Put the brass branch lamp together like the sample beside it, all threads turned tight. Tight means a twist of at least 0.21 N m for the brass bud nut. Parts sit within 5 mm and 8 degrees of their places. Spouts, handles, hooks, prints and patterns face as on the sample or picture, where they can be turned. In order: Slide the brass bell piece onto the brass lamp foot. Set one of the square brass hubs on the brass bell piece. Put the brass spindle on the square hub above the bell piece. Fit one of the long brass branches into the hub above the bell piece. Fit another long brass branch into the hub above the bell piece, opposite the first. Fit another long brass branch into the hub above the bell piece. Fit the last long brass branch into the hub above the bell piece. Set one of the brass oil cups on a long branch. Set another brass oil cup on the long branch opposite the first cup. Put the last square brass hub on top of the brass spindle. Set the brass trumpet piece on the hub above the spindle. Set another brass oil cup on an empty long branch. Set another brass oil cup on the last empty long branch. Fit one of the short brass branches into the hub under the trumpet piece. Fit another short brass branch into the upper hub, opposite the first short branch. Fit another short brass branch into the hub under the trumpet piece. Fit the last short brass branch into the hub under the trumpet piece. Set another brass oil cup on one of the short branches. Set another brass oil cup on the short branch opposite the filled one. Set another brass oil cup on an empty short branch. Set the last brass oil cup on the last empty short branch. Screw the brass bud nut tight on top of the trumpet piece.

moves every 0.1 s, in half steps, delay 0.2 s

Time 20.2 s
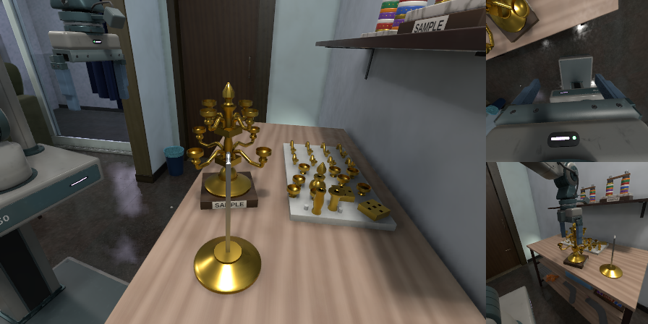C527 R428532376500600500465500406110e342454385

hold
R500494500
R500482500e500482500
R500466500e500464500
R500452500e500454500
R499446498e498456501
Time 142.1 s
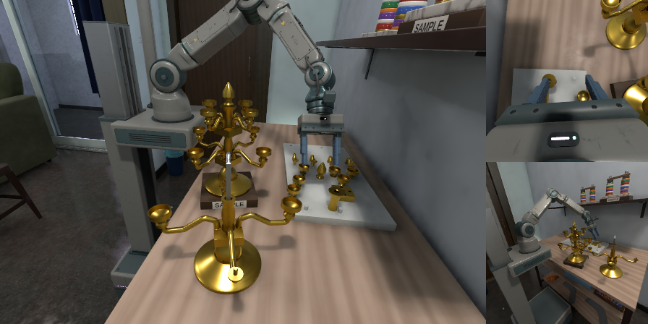C527 R558573390501586449400501501072e509472476

R581572554493514500500
R573564552496508501500
R559550545498504501500
R539534534
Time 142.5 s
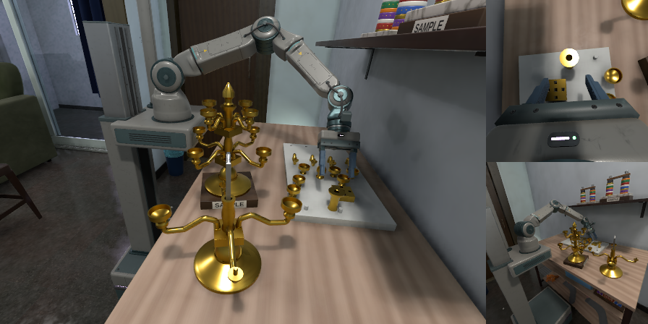C527 R576588402494583445401501512072e522495486

R523520523
R511508512
hold
hold
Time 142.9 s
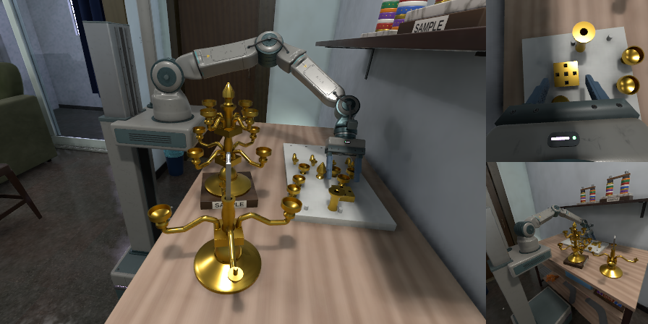C527 R583595409493583445401500513072e525505488

hold
R499508496
R499518491499500498500
R499528488
R498532487
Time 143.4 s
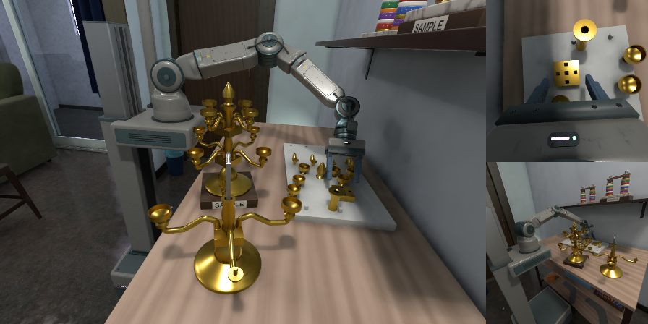C527 R583596408493583445401500513072e526506488

R498530489
R500520493
R501512497
hold
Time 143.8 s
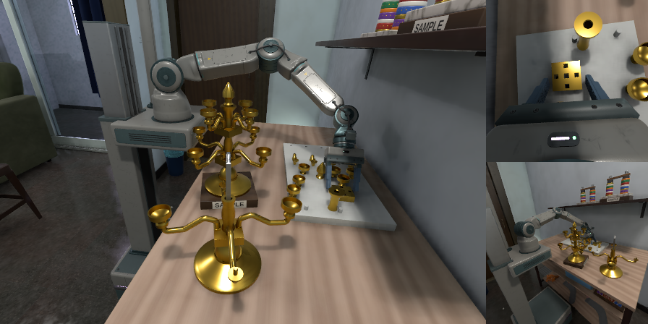C527 R583602406493583444401501513072e527510486

hold
R500500500498500501460
R500500500498500501460
R500502500500500500460
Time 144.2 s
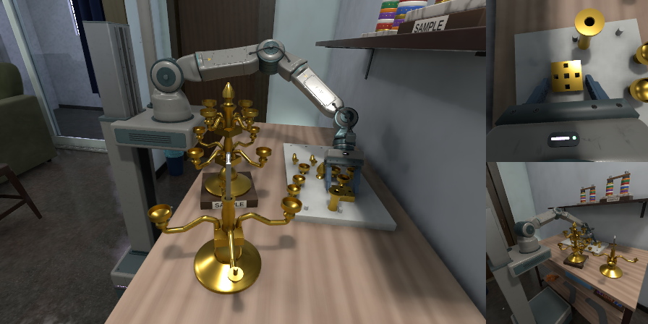C527 R583603406493583444401501513070e527512486

R500502500500500500490
R500502500500500500490
R500502500500500500490
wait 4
R500488500
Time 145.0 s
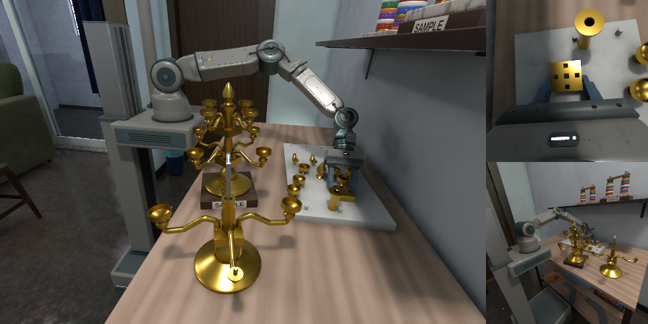C527 R583603406493582444401501513058e527512486

R498472501
R494440502500498500500
R484414506500492500500
R475392509499476498500
R462382511500458500500
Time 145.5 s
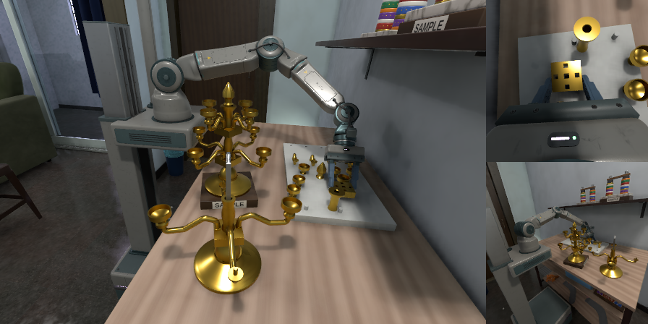C527 R583598406493583444401500513058e526507487

R450380512498444501500
R443386509498436501500
R437392503500432500500
R432396495500434500500
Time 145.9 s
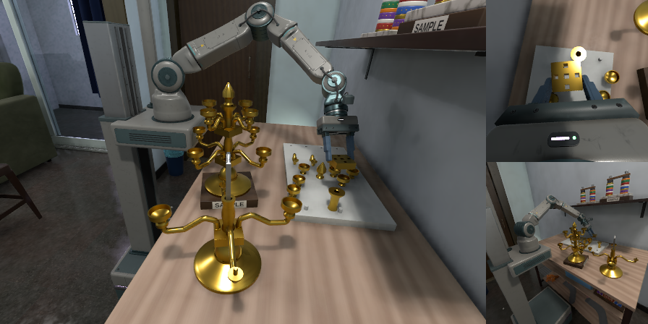C527 R575574408510582444401501484058e514480491

R433410489501440502500
R438424486501446502500
R443436483500452500500e381438423
R448446479500458500500e399458438
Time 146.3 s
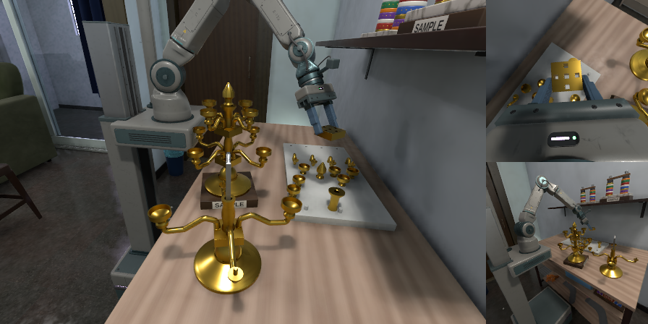C527 R562552408535582455420501440058e487451478

R452458479500464500500e414474447
R456462477500466500500e424482457
R451462473500464500500e435486467
R447464468500460500500e446490473
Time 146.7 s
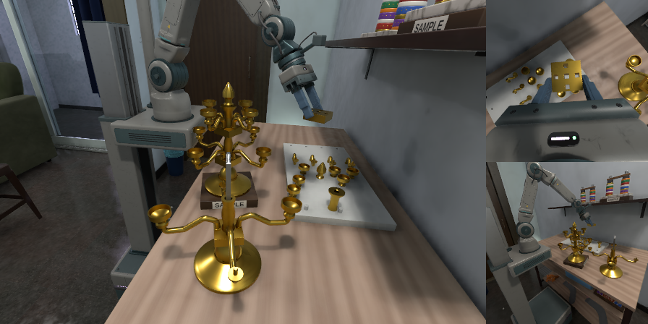C527 R550541404547582467443500418058e465441464

R444468463500456500500e455496475
R440470453500452500500
R427472438500444500500
R416478424499442498500
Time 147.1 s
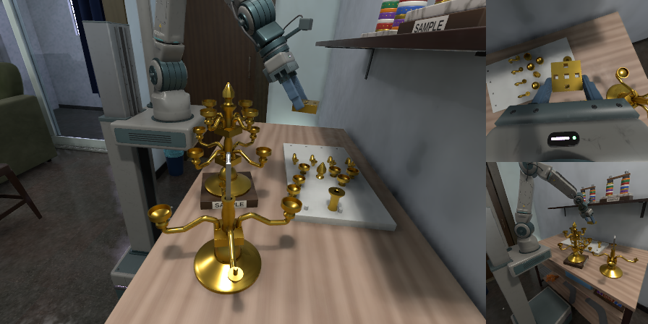C527 R539534397554582482468500405058e453439458

R411490410499452498500
R416498402498468501500
R421508399498484501500
R426516396e482536426
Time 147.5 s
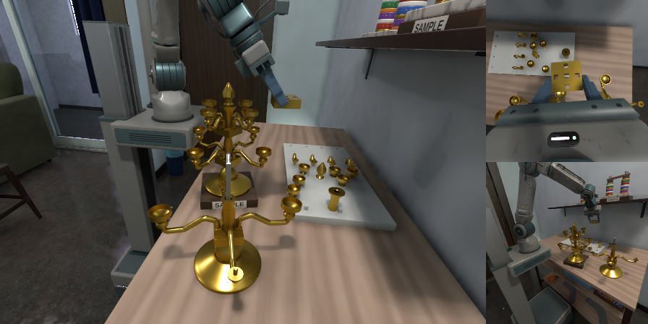C527 R523529382557582504506500400058e447442446

R429522393
R433526396
R444528408
R455524424
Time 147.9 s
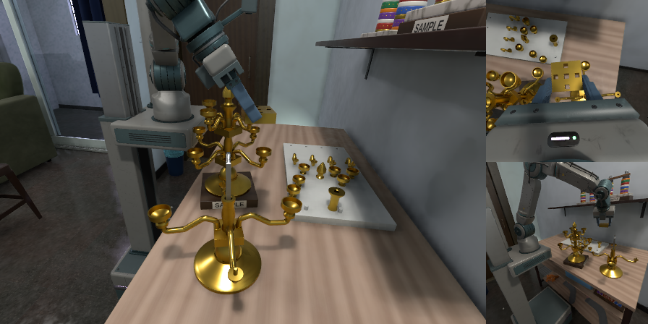C527 R507532359557582507514500401058e444449430

R467516450
R481510472
hold
hold
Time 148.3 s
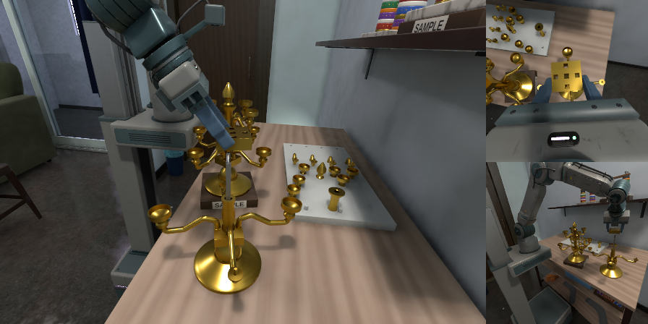C527 R497537343557582507513500401058e442458418

R498498501
hold
R498500501
R501506504502500499500
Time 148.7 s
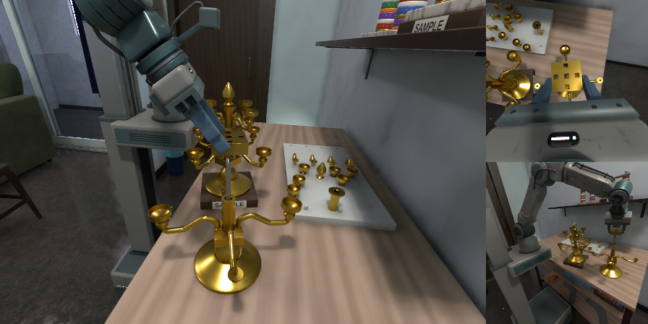C527 R496538342557582507513499401058e442459417

R501510504
R499514503
R501516502
R501520502
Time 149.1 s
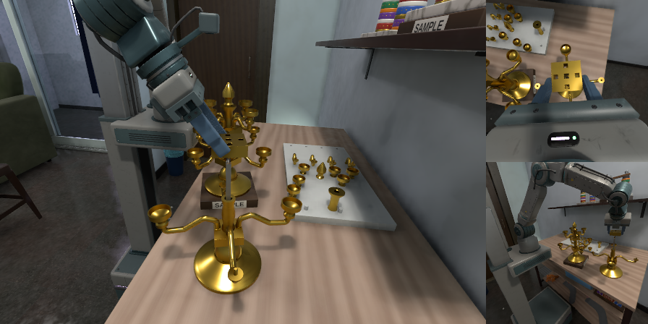C527 R496539342557582507513500401058e442459417

R501522502
R498526501
R498532501
R500544500
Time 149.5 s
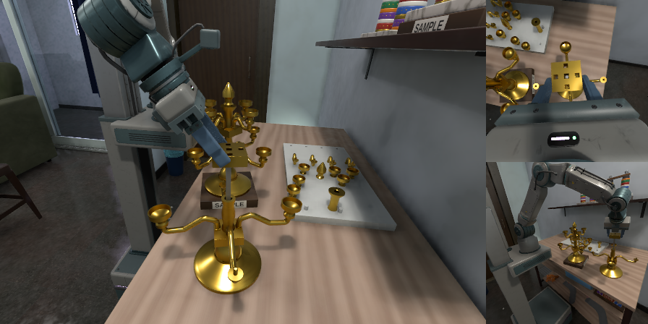C527 R496544342557582508513500401058e442460415

R500552500
R500560500
R498558501
R498544501
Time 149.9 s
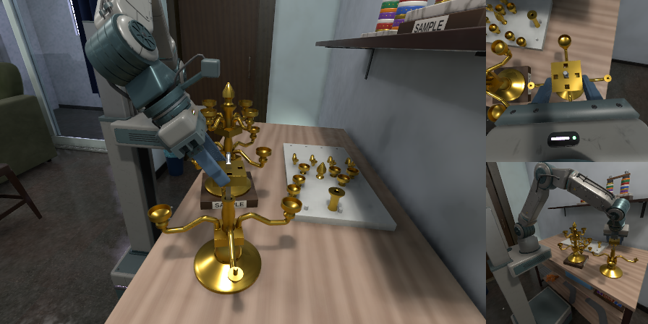C527 R496554342557582508513500401058e442464412

R498526501
R500514500
R500508500
R500504500
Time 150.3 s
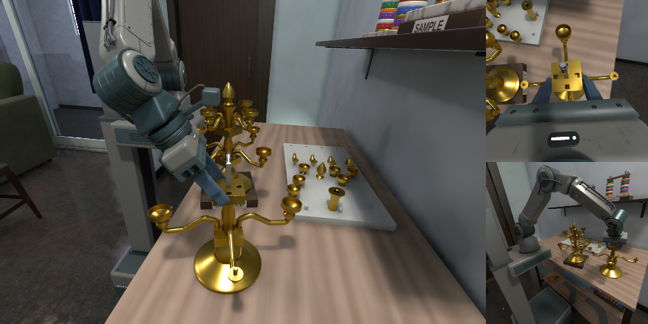C527 R496563342557582507513500401058e441467409

hold
hold
R500502500501500502515
hold
R501500502
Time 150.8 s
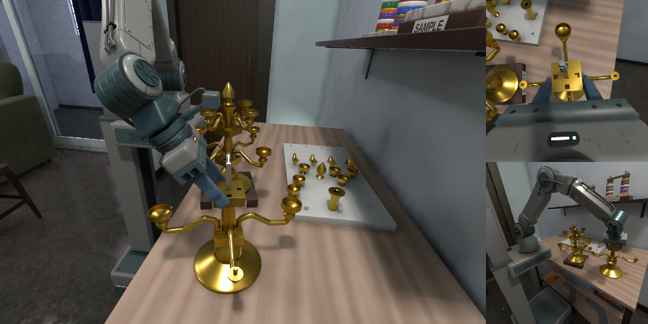C527 R496564342557582507513500401058e441468408

hold
hold
hold
R496488501
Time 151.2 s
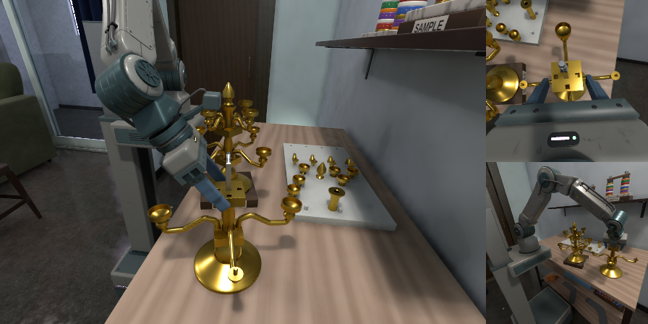C527 R496564342557582508513500401073e442468408

R492474498
R487458499
R489444498
R500424500500502500500
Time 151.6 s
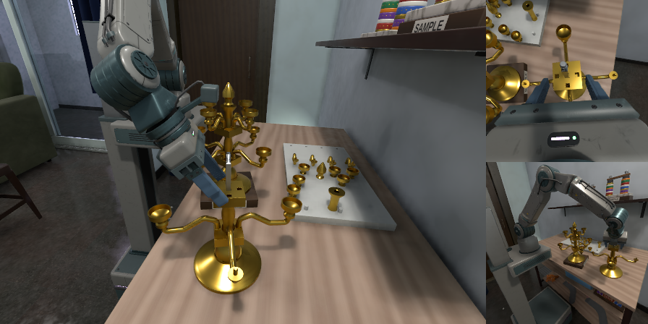C527 R495560342557582508513500401073e441467409

R521414506
R555422514499506503500
R585444523499510506485
R605472531498512508500
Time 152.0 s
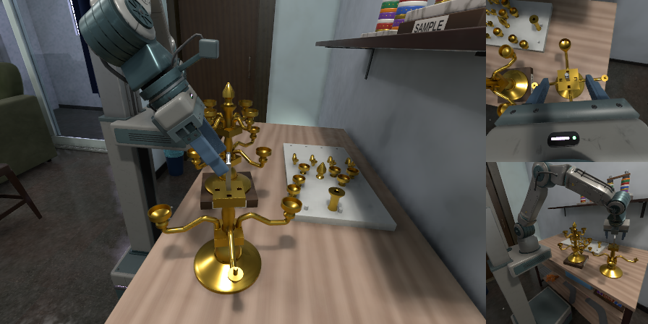C527 R497544343556582507512500401073e441461415

R610498540500514507500
R609520545500516507500
R606534547500516507500
R602546552499514510500
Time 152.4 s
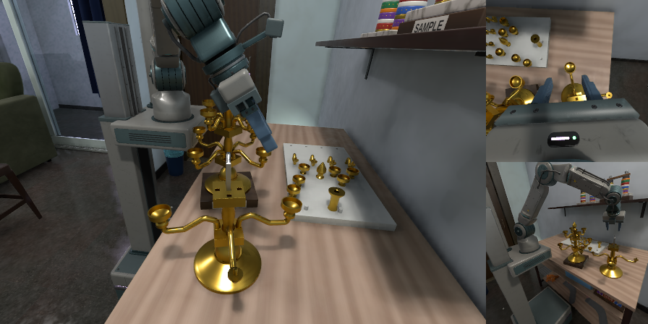C527 R519540350552585501502500400058e452457422

R595554557499514510500
R589562558500516507500
R582566558500516507500
R578572559500516507500
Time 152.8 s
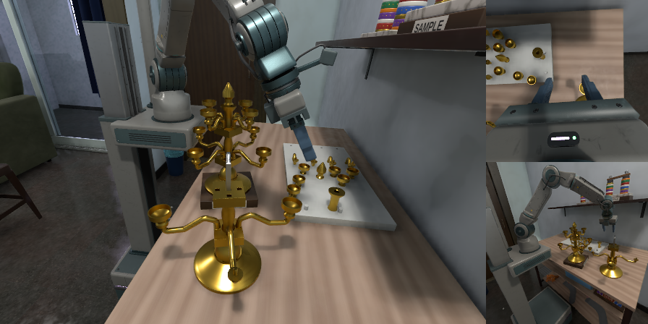C527 R540550362546588496491500400058e465458426

R575576563500514507500
R571578563502510506500
R565580562501506504500
R555574554
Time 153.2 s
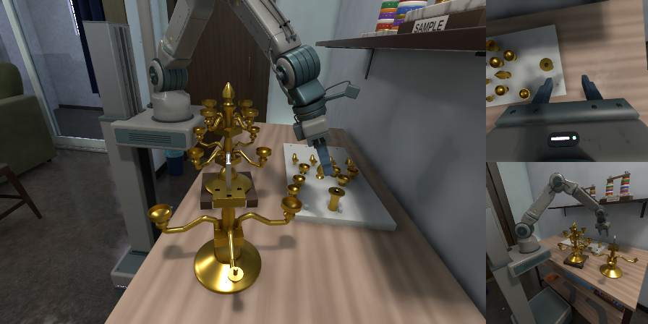C527 R556566375541591492480500402058e480463431

R545562547
R533542531
R519526518
R510510508
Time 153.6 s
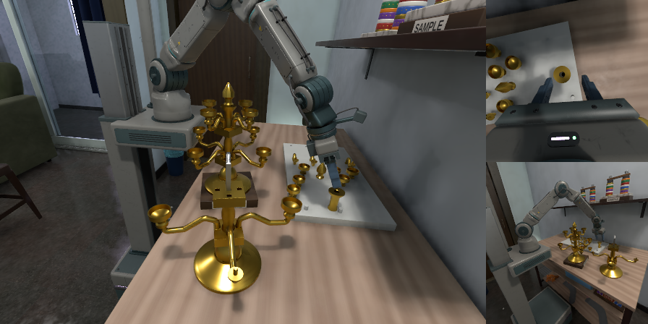C527 R568581386540591491478500402058e491470434

R502504503
R500500500
hold
R500500500
R502508499
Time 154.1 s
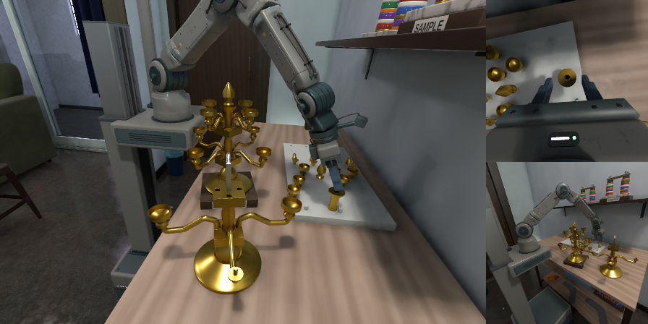C527 R569583387540591491478500402058e494473434

R504518499
R506530498
R507534500
R504530499
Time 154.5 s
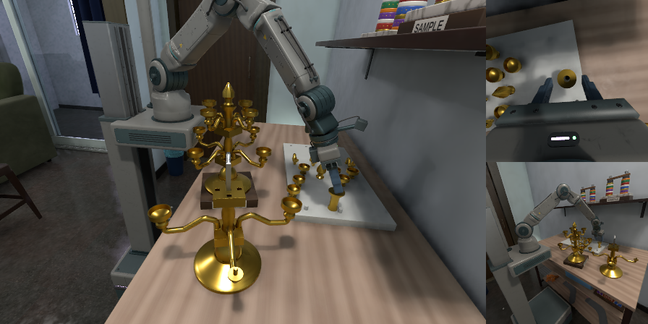C527 R570586387540591491478500402058e495474433

R503518498
R502510499
R502506499
R500504500
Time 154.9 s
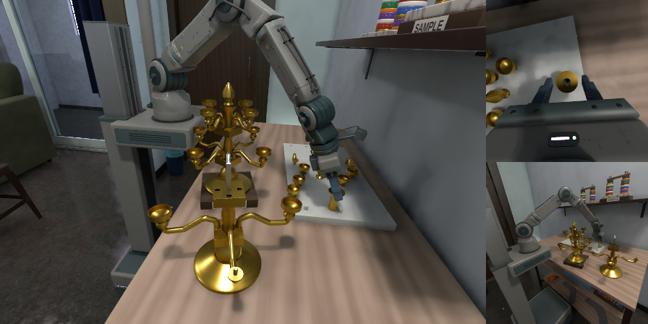C527 R571591387540591491478500402058e496478431

hold
hold
R500498500502500499460
R500498500502500499460
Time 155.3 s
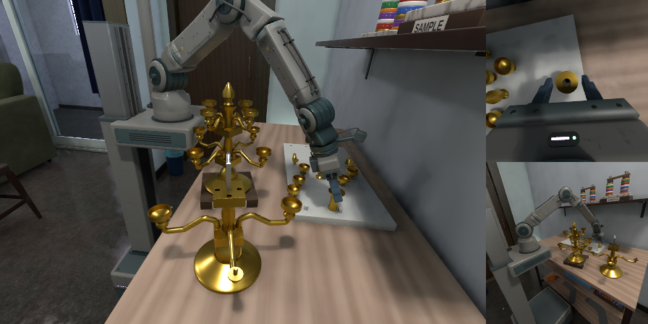C527 R571592387540591491478500402058e497479431

R500500500500500500460
hold
hold
hold
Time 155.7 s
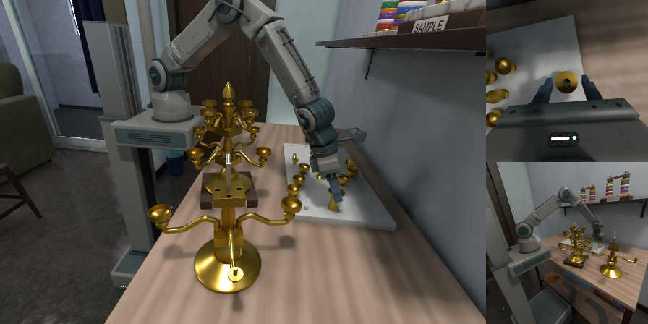C527 R571592387540591492478500402058e496479430

hold
R500500500500500500490
R500500500500500500490
R500500500500500500490
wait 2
R500488500
R500472500
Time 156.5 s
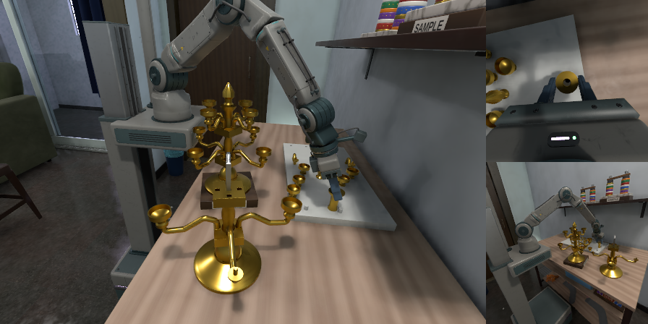C527 R571592387540591491478500402044e497479431

R496448498
R488428493
R474410479499502498500e469448523
R457400468500504500500
